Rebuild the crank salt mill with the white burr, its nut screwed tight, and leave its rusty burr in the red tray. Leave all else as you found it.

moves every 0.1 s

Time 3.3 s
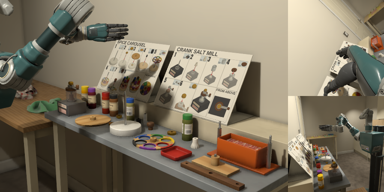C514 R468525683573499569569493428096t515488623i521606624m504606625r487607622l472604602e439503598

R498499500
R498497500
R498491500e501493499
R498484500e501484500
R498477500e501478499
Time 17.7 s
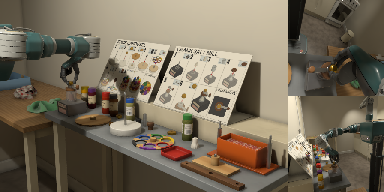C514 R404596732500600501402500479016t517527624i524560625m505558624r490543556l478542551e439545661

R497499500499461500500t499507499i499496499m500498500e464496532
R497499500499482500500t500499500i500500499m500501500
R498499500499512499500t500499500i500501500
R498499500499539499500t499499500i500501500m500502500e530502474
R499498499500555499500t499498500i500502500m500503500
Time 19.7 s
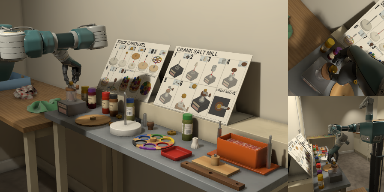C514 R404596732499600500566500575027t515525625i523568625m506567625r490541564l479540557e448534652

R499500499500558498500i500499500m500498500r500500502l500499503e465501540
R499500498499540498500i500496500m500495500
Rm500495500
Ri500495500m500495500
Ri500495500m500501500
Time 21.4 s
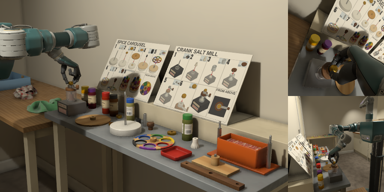C514 R404596732500600500592500540018t516528624i524560625m506562625r490540559l479539553e439534662

R500500500500452501500t500511497i499495498e529492468
R499500500500443501500l500501499
R499500500500443501500t499513497m500494498r499501499l500501499
R498500500500446501500t499515496i499494499e522497467
R498500499500450501500r500502499l500501499e514488476
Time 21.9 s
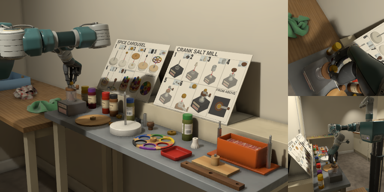C514 R404596732500600499521501598018t517528624i524560625m506561625r490542556l478541551e452532646

R498500500500455501500
R499500500500460501500t498514496m500493497
R499500500501463501500
R498500500501464501500
R498500500500464501500
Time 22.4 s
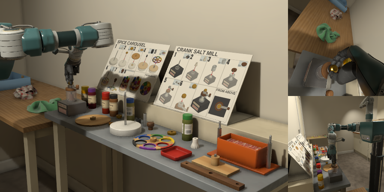C514 R404596732501600500452500588018t517528624i524560625m506562625r490543556l478542551e455532641

R498500500499464501500e496520508
R498500500499460501500
R497500500500453501500e485521523
R497499500500447501500
R497499500499444501500
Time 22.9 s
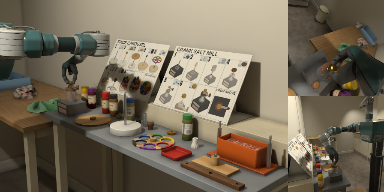C514 R404596732501600500405501530018t517528624i524560625m506562625r490543556l478542551e449541650

R497499500499442501500e461505545
R497499499499441501500
R497498499499449501500t498508498i499496499m500496499
R497498499499469501500t500501500i500499500m500499500
R496498500500496500500t500499500i500501500m500501500
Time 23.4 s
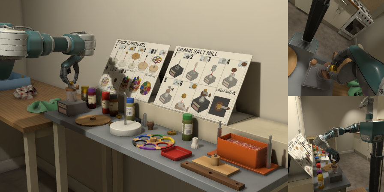C514 R404596731500600500414500450018t517527624i524560626m506562625r490543556l478542551e432543668

R497499500500527499500t499499500i500501500m500502500e520500483
R497500500500549499500t499499500i500502500m500503500
R499500499500558500500t499499500i500503500m500503500e542501457
R498500499500559500500m500503500
R499499500500558500500t500499499e531489459
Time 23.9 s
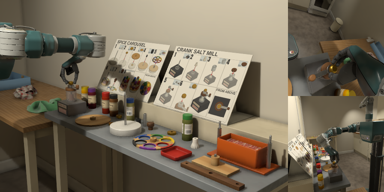C514 R404596732501600500402501520026t516524625i524564626m506565625r490543556l478542551e447542652

R498500501501555500500t500500499i500504500m500502500r500498502l500499502e523473468
R499500501501547500500t499502500m500502500r500499504l500499503
R499500501501540500500r500497504l501498506
R499499501500537500500r500499506l501499503e499465497
R499499500500535500500e496466500
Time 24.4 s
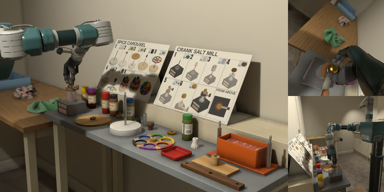C514 R404596732500600499447501585028t516525625i524568626m506568625r490540561l479540556e454527642

R498499499500534500500r500500504l500500502e498485500
R498500500500533499500e501510501
R499500501501538499500e502529503
R500500501501547499500r500500501l500500502e496531512
R500499500501554499500
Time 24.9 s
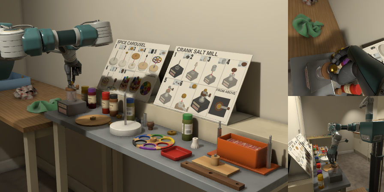C514 R404596732500600500501500600027t515525625i524568626m506568625r490540565l478540557e453531644

R499499501500557499500e477507535
R499499500500559499500l501499501
R499500499500559498500
R499500498499550498500t500501500i499494500m500496500r500500501
R499499499499528499500m500495500
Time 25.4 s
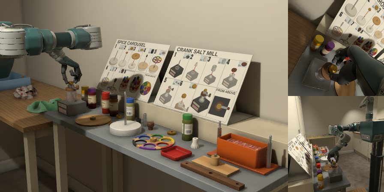C514 R405595732500600501589500546027t515525625i524567626m506567625r491540566l479539560e440536661

R499500499i500493500m500495500
Ri500493500m500495500
Ri500494500m500495500
Rt500503499i500497499m500499499
Rt500509498i499496498m500498498r500500499l500500499
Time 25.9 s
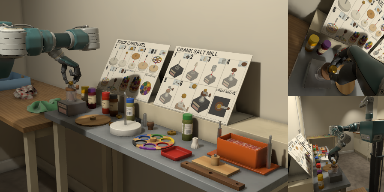C514 R405595732500600500592500539021t515525625i524560626m506562625r491540566l479539560e438536662

R498500499500491500500t501515496i498494497m500496497r500500497l500500497
R498500500500470500500t501516496i498492497m499494498
R499500500500451500500i498491497r500500497l501500497e528492469
R499500500500443501500m500493497r500500497l501501497
R499500500500443501500e528495463
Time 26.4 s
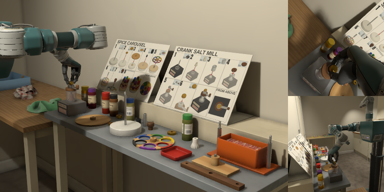C514 R404596732500600500547500588018t516527624i524560625m506561625r491540561l479540555e448534652

R498500500500447501500t499514497m500494498r499500497l500500498
R498500500500450501500t499514496m500495498r499500497l500500498
R498500500500455501500
R498500500500460501500
R498500500500463501500t499514496r500501498l500501499
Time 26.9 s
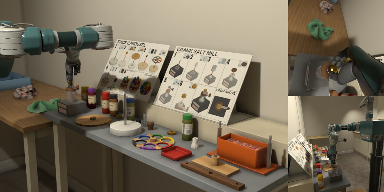C514 R404596732500600499469501595018t516527624i524560625m506561625r490540558l479540553e455533641

R498500500500464501500e500504501
R499500500500463501500
R498499500501462500500r500501499l500501499e495513509
R498499500501458501500
R498499500500452500500
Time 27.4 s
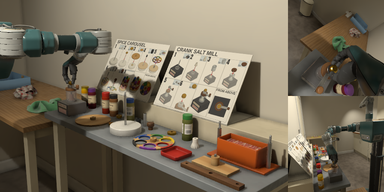C514 R404595732500600500416500554018t516527624i524560625m506561625r490541557l478542551e453538644

R498499500499447501500r500502499e475519534
R497499500500444500500
R497499499500442500500e461502546
R498498499500441500500
R498498499499451500500t499508498i499496499m500497499
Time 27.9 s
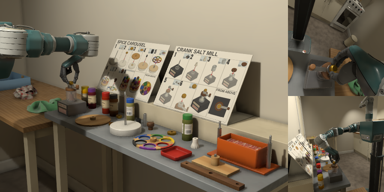C514 R404596731499600501409500459018t516527624i524560626m506561625r490543556l478542551e437543663

R497498500499472500500t500501500i500499500m500499500
R497498500499500499500t499499500i500501500m500501500
R498499500499529498500t499499500i500501500m500502500e521499481
R498500500500549498500t498499500i500502500m500503500
R499500500500558499500t499499500i500503500m500504500
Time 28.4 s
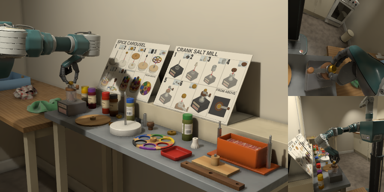C514 R404595732501600500400501490024t516523625i524562626m506563625r490543556l478542551e439542661

R499500499500559500500t500499500e538497455
R499500500501558500500t501499499
R499499500501554499500t500500499i500502499m500502500r500499501l500499501e523475468
R499500501501547499500t500501500i500504500r500498504
R500499501501540500500t499503501l501498505e506466490
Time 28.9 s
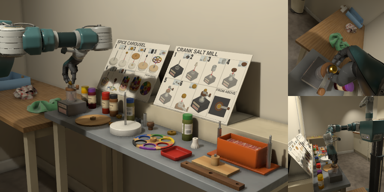C514 R404595732501600500433501574028t516523624i524567626m506567625r490541558l478541552e454534643

R500501500501536500500t499503500i500502500r500499507l500500504
R500499500500535499500t499502500m500501501r500499505l500499503e498472499
R498499499500534500500r500499504l500500502e499493500
R498500500500534500500r500500502e500512502
R500500500500537499500l501500502
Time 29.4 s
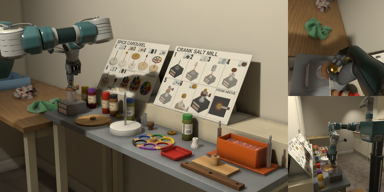C514 R404595732500600499487501599027t515525624i524568625m506568626r490540565l478540557e454526642

R500500501501543499500
R499499501501548499500
R498499501500554499500l500500501e479505532
R499499500500557499500
R499499500500559498500t500501500e467505540
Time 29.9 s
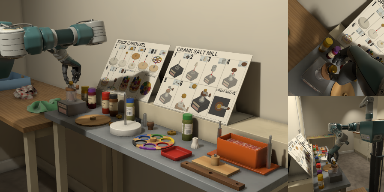C514 R405595732499600500562500578028t515525625i524568625m506568626r490540565l479540559e446529654

R499499499499554498500i500497500m500496500r500500501l500499501
R498499499499533499500i500495500m500494500
Ri500495500m500494500l500500501
Ri500495500m500494500
Ri500495500m500499499
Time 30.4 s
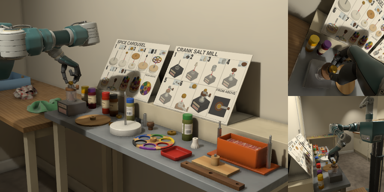C514 R405595732500600500592500539022t515525625i524561625m507562626r490540566l478539560e438531663

Ri500495500
Rt500503500i500499500m500497499
R499500499500494499500t500508499i499498499m500494499r500500499l501500499
R499500499500474500500t501512497i499496498m499492498r500500497l501500497
R499501500499454501500i499495498e526495472
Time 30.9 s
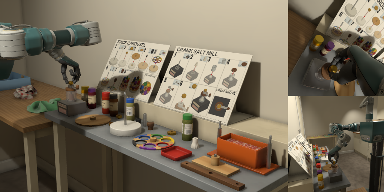C514 R405595732500600500585500552019t515527625i524560625m506562626r490540565l479539559e440531660

R499500500499444501500r500500497l501500497
R498500500500443501500t499512497i499495498r500500497l500500497e527496464
R498501500501447501500t498514496i499494498m500493497
R498500500501451501500t498515496r500500497l500500498e516491473
R498500500500456501500r499500497l500501498
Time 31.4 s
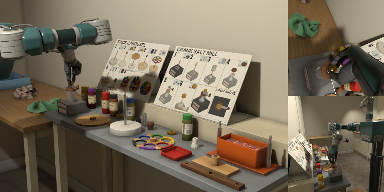C514 R404595732500600499508501600018t516527624i524560625m506561626r491540560l479539555e453528645

R498500500500460501500l500501498
R498500500500463501500m500492497r500501498l500501498
R499500500500465501500
R498500500500465501500e501517500
R498500500500464501500i498494498r500501499l500501499
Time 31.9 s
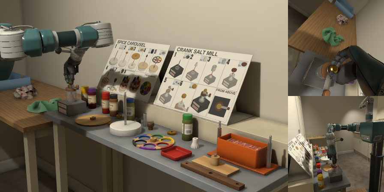C514 R404595732500600499445501584018t516527624i524560625m506561626r490541558l479541552e455530642

R498500500500462501500e495526510
R498500500500456501500
R498500500500450500500t498514496m500493497r499501499
R497500500500445501500e472516538
R497499499499442501500
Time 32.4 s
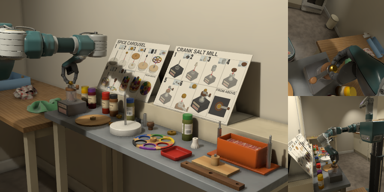C514 R404595732500600500402500519018t516527624i523560625m506560625r490542556l478542551e447542652

R498499500499441500500
R498499499499444500500t498512497i499495498m500495498e453498546
R497498499499461500500t499504499i500498499m500498499
R497498500499484500500t500499500i500501500m500501500
R497499500500515499500t499499500i500501500
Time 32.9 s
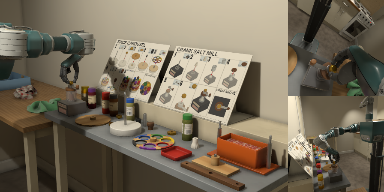C514 R404595732499600500414499449021t517525624i524561625m506561626r490542556l478542551e431542668

R497500500500541498500t499499500i500502500m500502500e532501472
R499500500500556499500t499499500i500502500m500503500
R500500499500559500500t500498500i500503500m500504500
R499499500500558500500e534491457
R499499500500557499500i500503500m500502500r500500501l500500501e526476465
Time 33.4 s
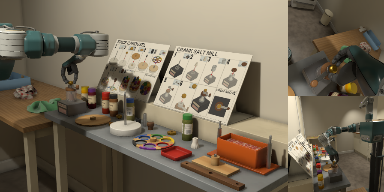C514 R404595732500600499409501541028t516522625i524565625m506565626r490542556l478542551e449541650

R499499501501550499500t499502500i500503500m500503500r500500503
R499500501501542500500t499503500r500499503l501498505e509467483
R499500501501537500500t499503500r500498507l500499503
R500499501500534499500l501497504
R499500500500533499500t500502500r500499505l501498503
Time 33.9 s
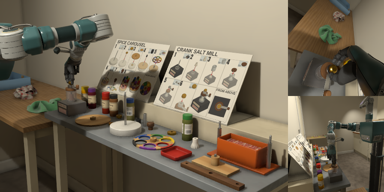C514 R404595732501600499457501590028t515524625i524567625m506568626r490540564l478539556e453523643

R499500499500532500500l501499503e497486501
R498500499501532500500e502512501
R499500500500539499500t500502499e503533505
R500499501500549499500e496531514
R499499501501556499500t500500499
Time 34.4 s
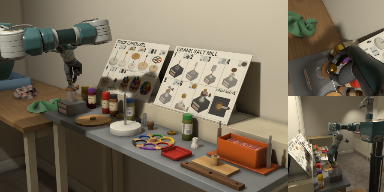C514 R405595732500600499516501599026t515526624i524567625m506568626r490540565l479539558e452528645

R499499501501558498500t500499500
R498499500500559498500t501500500e470507540
R499499499500559499500t501499501m500499500r500500501l500500501e466505540
R499499499500544499500i500496500m500495500e472498529
R499500499499521499500
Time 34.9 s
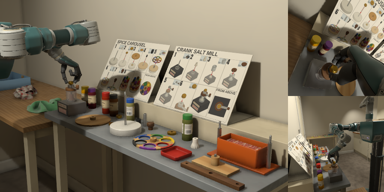C514 R405595732500600501592500540026t515524625i524565625m506565626r490540566l478539559e439530662

Ri500496500m500494500
Ri500496500m500494499
Ri500496500m500494499
Ri500496500m500500499
R498500499500499500500i500495500
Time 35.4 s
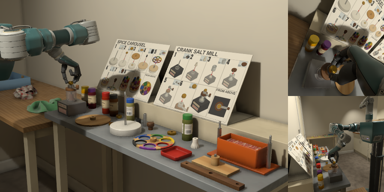C514 R405595732500600500592500539022t515524625i524560625m506562625r490540566l478539559e437530663

R498500499500485500500t500504499i500499500m500498499
R498500500500463500500t500509498i499498499m500495499r500500499l501501499
R498500500500448501500t500513497i499496498m500493498r500500497l501500497e529492467
R498500500500443501500l501501497
R498500500500445501500t500512497i499495498m500493497r500500497
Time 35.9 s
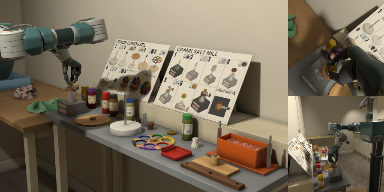C514 R404595732500600499542500591019t516527624i524560625m506561625r490540564l479539557e448527652

R498500500500449500500t500513497i499494498r500500497l501500498e519497471
R498500500500453501500t500515496i498493498m500492497l500500498e512491479
R498500500500458501500r500500497l500500498
R498500500500462501500r500500497l500500498
R498500500500465501500l500501498
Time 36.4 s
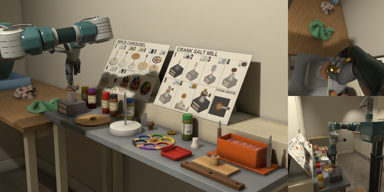C514 R404595732501600499467501594018t516527624i523559625m506560625r490540560l479540553e454526642

R498500500500465501500t499514496i499494498r500501497l500501498e502515499
R498500500500464501500
R497500500500463501500
R498500500500459501500t499515496r500501499l500501499e492528515
R498500499500453500500
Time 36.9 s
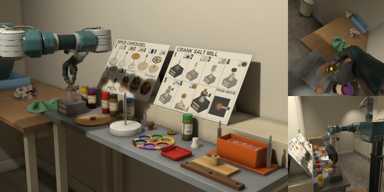C514 R404595732500600500421500561018t516526624i523559625m506560625r490541557l478541552e453536644

R497499499500447500500
R498499499499443500500t498515496r500501499e467514543
R498499499499442500500
R498499499499441500500e453498548
R498498499499451500500t499508498i500497499m500496498
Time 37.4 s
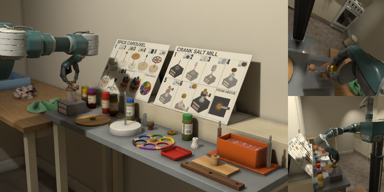C514 R404595731500600500409500459018t516526624i524560625m506560625r490542556l478541551e437542663

R497498500499471500500t500501500i500499500m500499500
R497499500500499499500t500499500i500501500m500501500
R498500500500529498500t498499500i499501500m500502500
R499500500499550498500t498499500i499502500m500503500e537502466
R500500500500558499500t499499500i500502500m500504500
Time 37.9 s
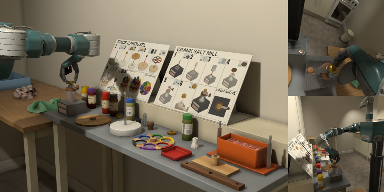C514 R404595732501600500400501491024t516523625i523562626m506562625r490542556l478541551e439542661

R499500499500559500500t500498500i500503500e538493456
R499500499501558500500
R499499500501554499500i500503500m500502500r500499502l500499501
R499500501501546499500t499502500i500503500m500503500r500499504l500500503
R499500501500539500500t499504500i500503500l500499503e503459492
